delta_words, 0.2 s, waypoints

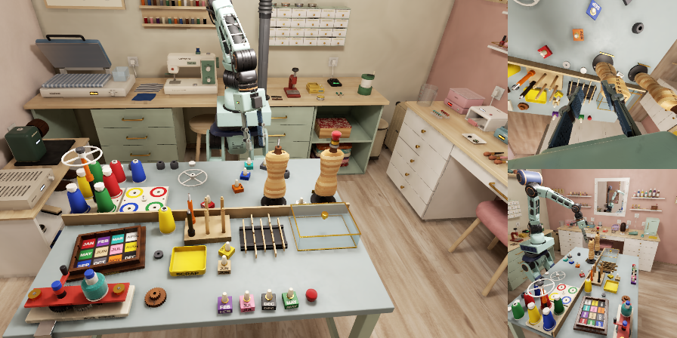R 20 551 971, 15 97 -21, 81 0 59, 44. Base. Camera 1683, 2 57 82, 100 -3 0

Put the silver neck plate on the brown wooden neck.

R left 40 down 84 near 29 cw 12 B500500500
